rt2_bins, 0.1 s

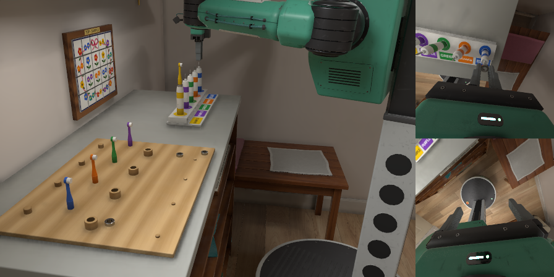R 302 -159 336, 0 0 -100, 0 -100 0, 110. L 677 -110 174, -1 0 -100, 37 -93 0, 18. Base. Camera -154 1152 426, 49 -79 -38, -85 -53 2

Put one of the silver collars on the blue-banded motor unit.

0 128 128 128 128 128 128 0 128 128 126 128 128 128 255 128 128 128
